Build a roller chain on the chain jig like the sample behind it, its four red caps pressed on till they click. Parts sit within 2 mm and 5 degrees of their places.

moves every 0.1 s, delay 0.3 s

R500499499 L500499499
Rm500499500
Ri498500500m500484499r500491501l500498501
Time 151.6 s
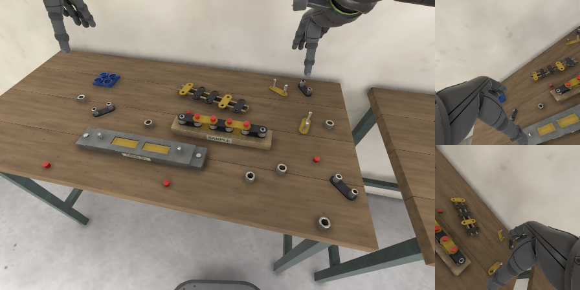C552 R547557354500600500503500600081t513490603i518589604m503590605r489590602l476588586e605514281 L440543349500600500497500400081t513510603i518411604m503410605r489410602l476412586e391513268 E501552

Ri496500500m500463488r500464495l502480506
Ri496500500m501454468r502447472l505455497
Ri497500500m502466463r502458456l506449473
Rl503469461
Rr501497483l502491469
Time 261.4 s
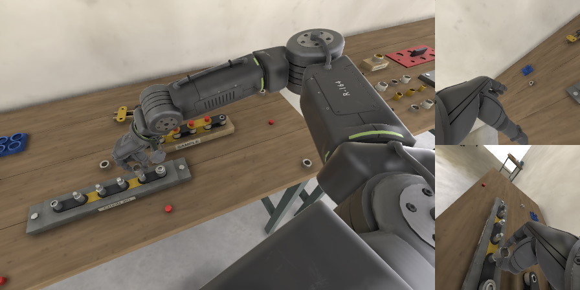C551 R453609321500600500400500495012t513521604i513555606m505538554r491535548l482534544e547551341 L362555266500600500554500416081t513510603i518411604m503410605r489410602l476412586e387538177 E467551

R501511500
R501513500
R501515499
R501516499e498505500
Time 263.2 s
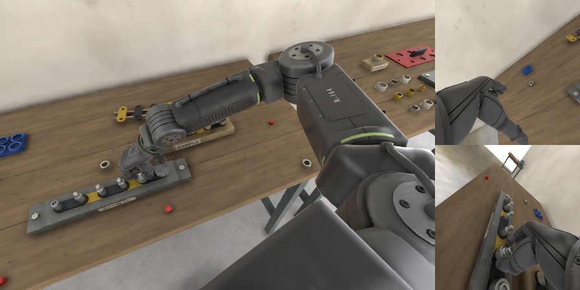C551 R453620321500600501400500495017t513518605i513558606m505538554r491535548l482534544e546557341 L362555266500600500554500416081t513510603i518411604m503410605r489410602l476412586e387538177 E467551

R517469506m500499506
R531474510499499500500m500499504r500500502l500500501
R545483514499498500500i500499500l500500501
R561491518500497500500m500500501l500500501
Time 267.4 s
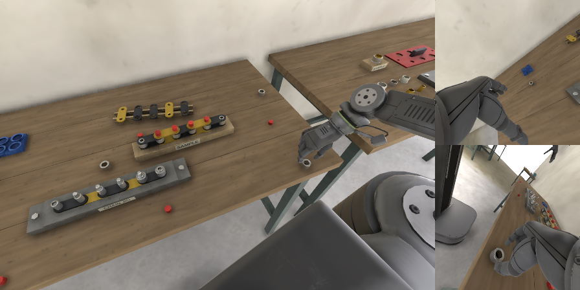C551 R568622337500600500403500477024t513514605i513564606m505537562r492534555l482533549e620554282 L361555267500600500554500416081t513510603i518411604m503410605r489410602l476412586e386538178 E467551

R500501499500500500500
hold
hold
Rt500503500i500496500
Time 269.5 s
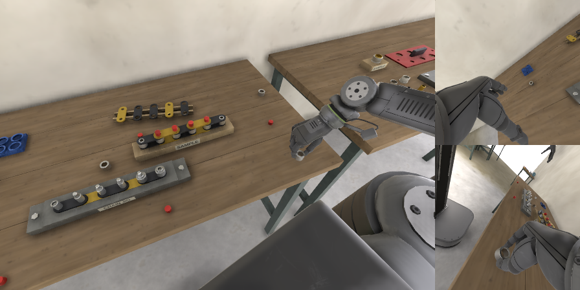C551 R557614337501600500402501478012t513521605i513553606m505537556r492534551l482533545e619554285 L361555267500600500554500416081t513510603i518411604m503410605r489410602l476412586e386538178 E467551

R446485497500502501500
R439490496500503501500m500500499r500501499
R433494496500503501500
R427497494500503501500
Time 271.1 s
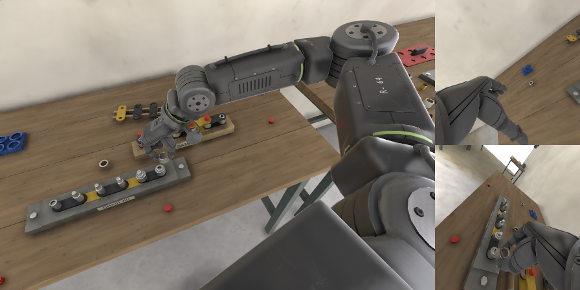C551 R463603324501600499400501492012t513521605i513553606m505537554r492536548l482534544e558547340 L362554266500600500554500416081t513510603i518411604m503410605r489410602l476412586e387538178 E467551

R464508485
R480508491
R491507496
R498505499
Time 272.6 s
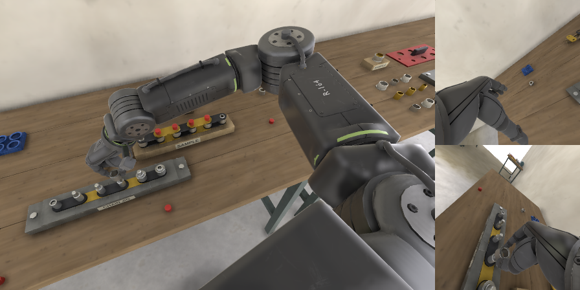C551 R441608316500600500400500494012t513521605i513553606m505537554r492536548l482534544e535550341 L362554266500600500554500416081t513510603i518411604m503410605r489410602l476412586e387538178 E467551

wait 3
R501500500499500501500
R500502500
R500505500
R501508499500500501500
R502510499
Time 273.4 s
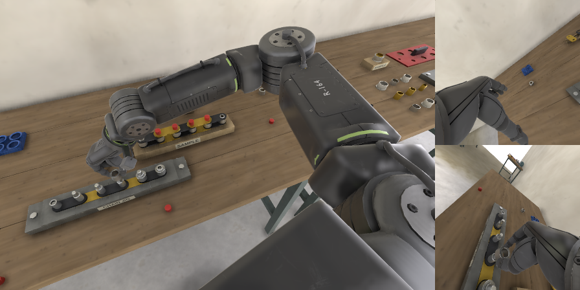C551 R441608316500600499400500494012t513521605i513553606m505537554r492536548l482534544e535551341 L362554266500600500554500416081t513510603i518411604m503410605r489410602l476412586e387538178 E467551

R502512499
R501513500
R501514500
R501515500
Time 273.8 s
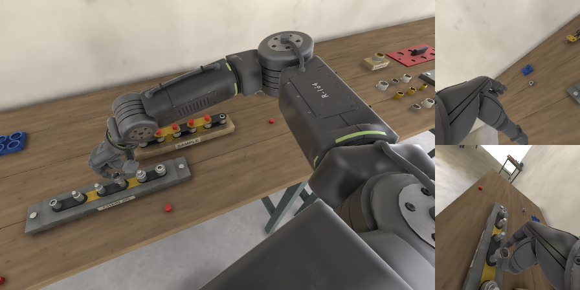C551 R441612316499600499400499494012t513521605i513553606m505537554r492536548l482534544e535553341 L362554266500600500554500416081t513510603i518411604m503410605r489410602l476412586e387538178 E467551

R502515499
R502510499
hold
R501501500
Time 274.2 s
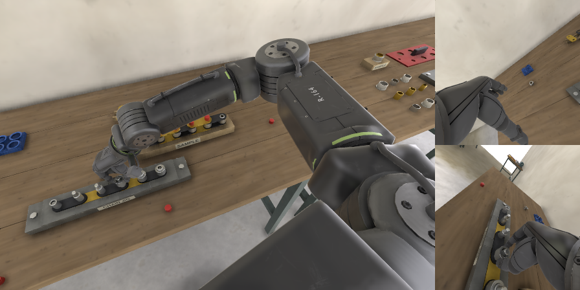C551 R441616316499600499400499494012t513521605i513553606m505537554r492536548l482534544e535555340 L362554266500600500554500416081t513510603i518411604m503410605r489410602l476412586e387538178 E467551

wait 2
R501500500t500506499i501493498
R501501500t500502500i500498500
Rt500499500i500501500
R501499500t500499500i500501500
Rt500498500i500502500
R501496500t500498500i500502500
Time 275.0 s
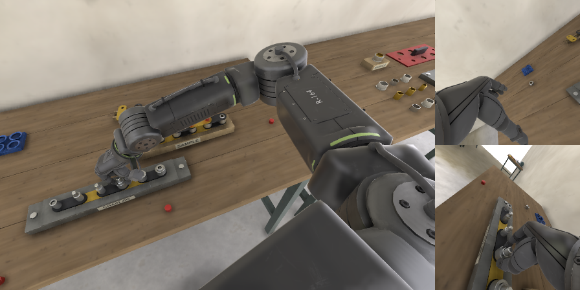C551 R441618316499600499400499494013t512520605i512554606m505537554r492536548l482534544e534557340 L362554266500600500554500416081t513510603i518411604m503410605r489410602l476412586e387538178 E467551

R502489499t500495500i500507500m500500501r500500501l500500501
R503481500t500493500i500509499m500500502r500500503
R508474506t500496500m500499506l500499505
R516471514500501500500t500500499i500503499m500499506r500500503e518480503
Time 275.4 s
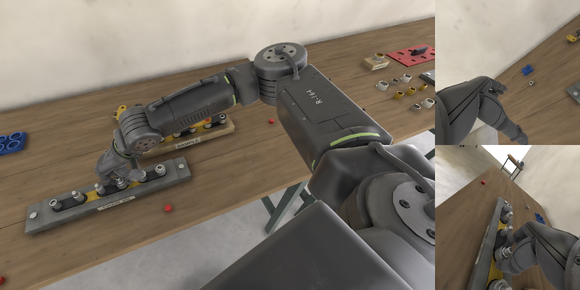C551 R441618316499600499400499494017t512518605i513557606m505537554r492536548l482534544e534556340 L362554266500600500554500416081t513510603i518411604m503410605r489410602l476412586e387538178 E467551

R526471525500504500500t500502500m500500505r500498503l500500503
R536475534500506500500r500498503
R546480543500510500500r500499503l500500501
R553486550500514500500m500500501l501499501
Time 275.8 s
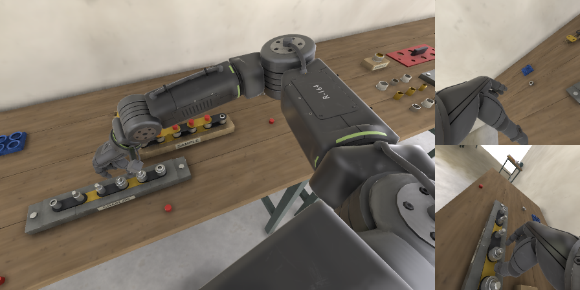C551 R444609319499600499400499495024t512514604i513564605m505536560r492535552l482533548e540551341 L362554266500600500554500416081t513510603i518411604m503410605r489410602l476412586e387538178 E467551

R557491555500517499500l501499501e560494491
R559495556500518499500e555496488
R560498557500518499500
R560499558500519499500
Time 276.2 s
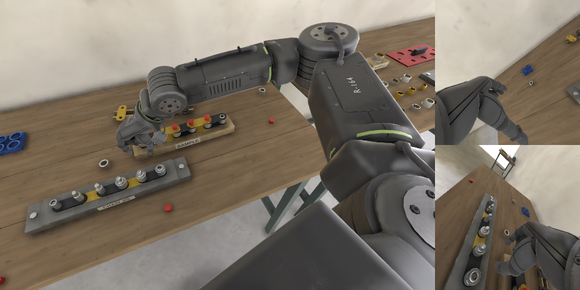C551 R457603332498600500400498505023t512515605i513564605m505537562r492534555l482533549e554549341 L362554266500600500554500416081t513510603i518411604m503410605r489410602l476412586e387538178 E467551

R561501558500519499500
R560500558500519500500
R560500558500519500500
R560500558501519499500e525500485
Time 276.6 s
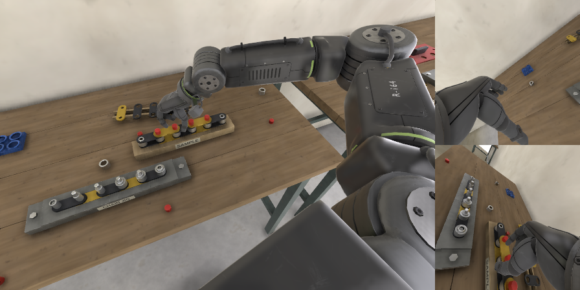C551 R479602354499600499404499529023t512515605i513564605m505536562r492534555l482533550e577549334 L362554266500600500554500416081t513510603i518411604m503410605r489410602l476412586e387538178 E467551

R560500557501518499500e520500487
R560500557501518499500e515500490
R560500558500519499500e510501493
R560500558500519499500e505502497
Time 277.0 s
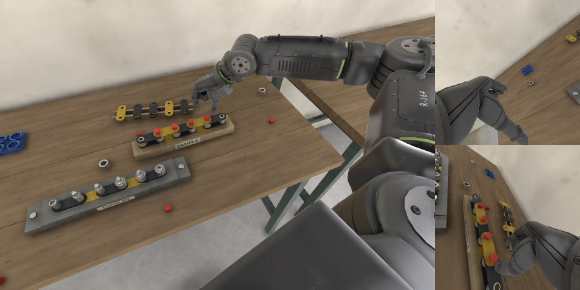C551 R499603374499600499413499550023t512515605i513564605m505536562r492534555l482533550e587550329 L362554266500600500554500416081t513510603i518411604m503410605r489410602l476412586e387538178 E467551

R557503556501518499500e499502500
R554507552501517499500e495502503
R549511547501516499500
R544516543501514499500
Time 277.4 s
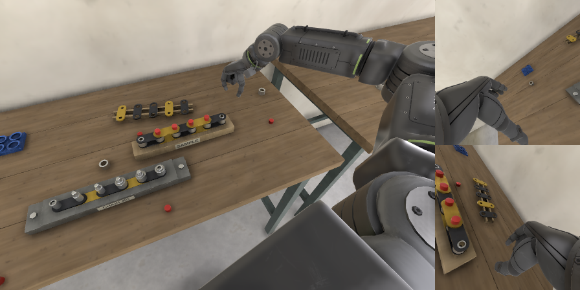C551 R520603394499600499426500568023t512515605i513564605m505536562r492534555l482533550e590550327 L362554266500600500554500416081t513510603i518411604m503410605r489410602l476412586e387538178 E467551

R538522538501511499500
R533528533501509499500
R527528526
R520526520501503500500
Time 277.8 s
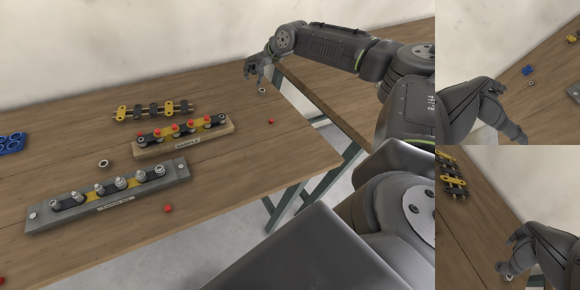C551 R537607410499600499440500580023t512515605i513564605m505536562r492534555l482533550e587552329 L362554266500600500554500416081t513510603i518411604m503410605r489410602l476412586e386538178 E467551

R512520512
R506513506
R502507502
hold
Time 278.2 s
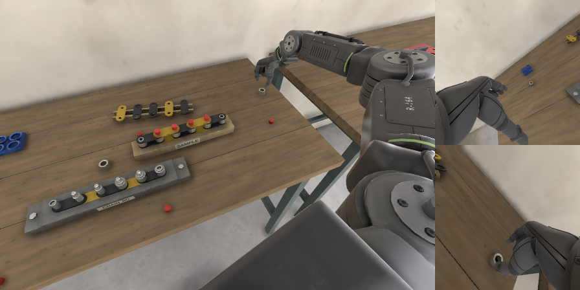C551 R545615419500600499445500583023t512515605i513564605m505536562r492534555l482533550e582555331 L362554266500600500554500416081t513510603i518411604m503410605r489410602l476412586e387538178 E467551

hold
hold
hold
hold
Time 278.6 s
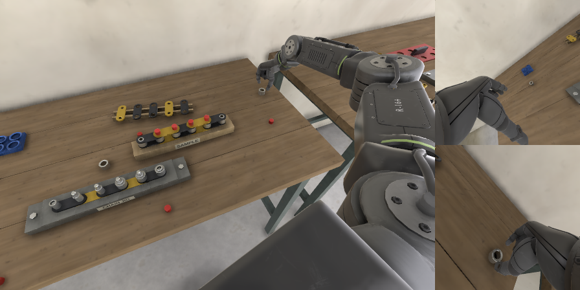C551 R547619421499600500445500584023t512515605i513564605m505536562r492534555l482533550e580558332 L362554266500600500554500416081t513510603i518411604m503410605r489410602l476412586e387538178 E467551

R499498498
R498498498
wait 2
R500499498
hold
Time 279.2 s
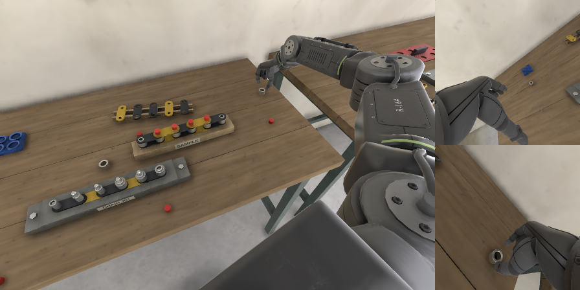C551 R547619421499600500445500584023t512515605i513564605m505536562r492534555l482533550e580558332 L362554266500600500554500416081t513510603i518411604m503410605r489410602l476412586e387538178 E467551

hold
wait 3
R501507499
R501515498500501499500
R501518498
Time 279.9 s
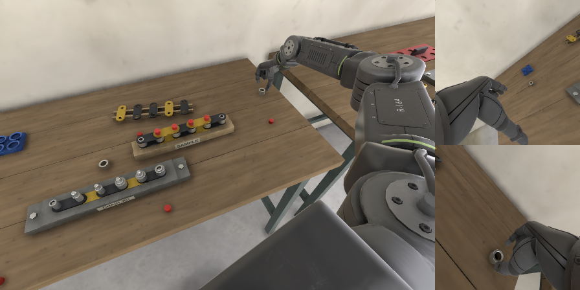C551 R546619420499600500445500584023t512515605i513564605m505536562r492534555l482533550e580557332 L362554266500600500554500416081t513510603i518411604m503410605r489410602l476412586e387538178 E467551

R500516498
R500509499500500500500
hold
R501501499
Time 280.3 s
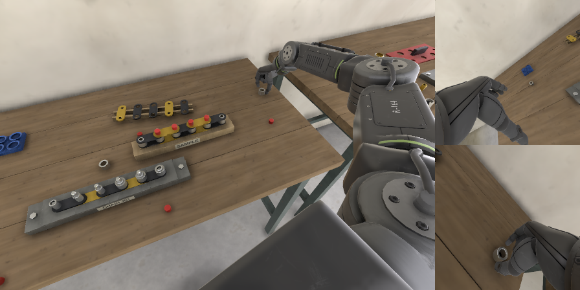C551 R547624420500600500446500584023t512515605i513564605m505536562r492534555l482533550e579560333 L362554266500600500554500416081t513510603i518411604m503410605r489410602l476412586e387538178 E467551

hold
hold
Rt500504499i500498500
Rt500506499i500496500
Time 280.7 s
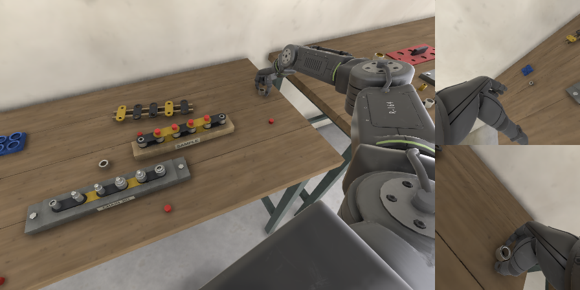C551 R547625420500600500446500584023t512515605i513564605m505536562r492534555l482533550e579560333 L362554266500600500554500416081t513510603i518411604m503410605r489410602l476412586e387538178 E467551

Rt500505500i500496500
Rt500504500i500496500
Rt500503500i500496500
Rt500504500i500496500
Ri500496500
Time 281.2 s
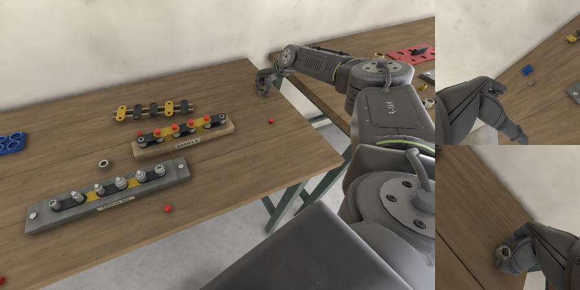C551 R547626420500600500446500584016t513520604i513560605m505536562r492534555l482533550e578560333 L362554266500600500554500416081t513510603i518411604m503410605r489410602l476412586e387538178 E467551

Rt500499500i500499500
Rt501504499i501495499m500500499r500500499
Rt501507498i501493498m500500497r500500497l500500498
R500498498
R498492497t500508499m500500497l500500498
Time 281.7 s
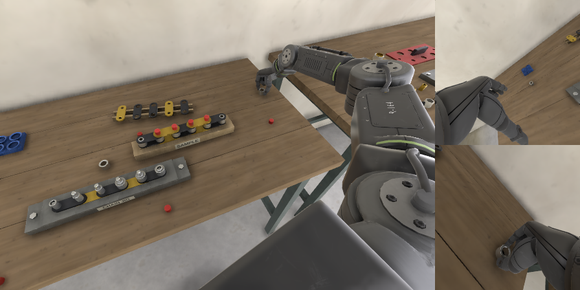C551 R547626420500600500446500584013t512521605i513558605m505536562r492534555l482533550e578560333 L362554266500600500554500416081t513510603i518411604m503410605r489410602l476412586e387538178 E467551

R495483494m500500497r500500498l500500498
R488471488500499500500r500500498e513482495
R480462481500498500500t501507498i501493499m500500497r500500498l501501498e516477494
R476459476500496500500
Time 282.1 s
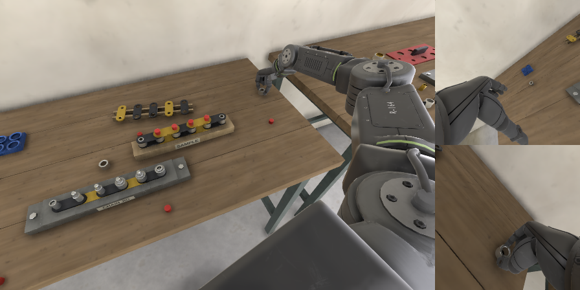C551 R546624420500600500446500584011t513523604i513557605m505537559r492534553l482533548e580559332 L362554266500600500554500416081t513510603i518411604m503410605r489410602l476412586e387538177 E467551

R474462474500495501500t501506498r500501498l500501498
R472468472500494501500m500501499
R469474470499494500500
R464480466499493500500
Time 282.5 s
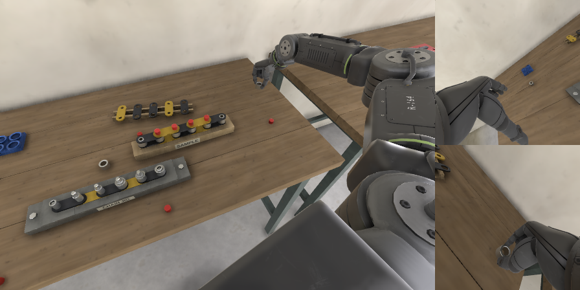C551 R540613414501600500443500582011t512523604i513557605m505537555r492534550l483534545e586552329 L362554266500600500554500416081t513510603i518411604m503410605r489410602l476412586e387538178 E467551

R459485462499492500500r499501499
R455489457500491501500
R451493453500491501500
R446497448500490500500e493496504
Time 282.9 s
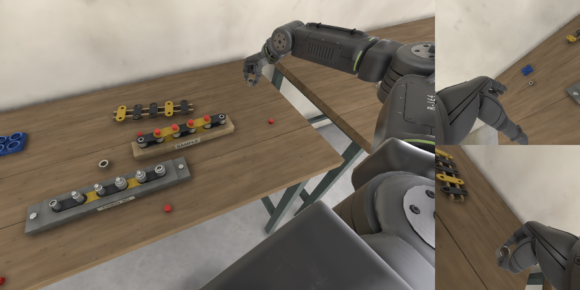C551 R529604404500600500437500578012t512523604i513557605m505537555r492535549l482534544e589550327 L362554266500600500554500416081t513510603i518411604m503410605r489410602l476412586e386538178 E467551

R443499446499489500500e487494508
R440499444499488500500
R440499443499488501500
R440499443499489501500
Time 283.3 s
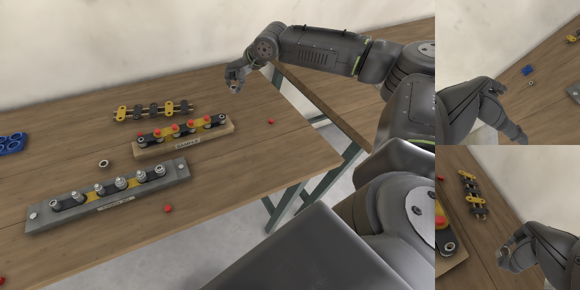C551 R511602388500600501429500571012t512523604i513557605m505537555r491535548l482534544e588549328 L362554266500600500554500416081t513510603i518411604m503410605r489410602l476412586e386538178 E467551

R441500443499489501500
R440500443500489500500e461495518
R440500443500488500500e455494518
R440499443500488500500
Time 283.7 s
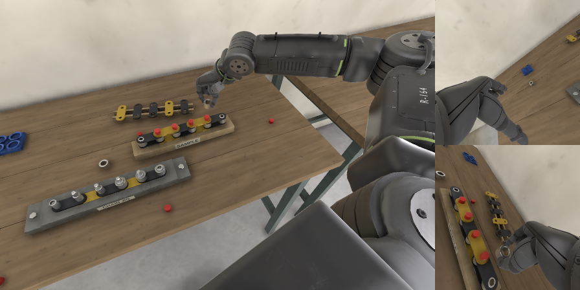C551 R491602369500600500420500561012t512523604i513557605m505537555r491535548l482534544e579548333 L362554266500600500554500416081t513510603i518411604m503410605r489410602l476412586e387538178 E467551

R441499443499489501500
R441499443499489501500
R441500443499489501500e436498508
R441501444500489501500
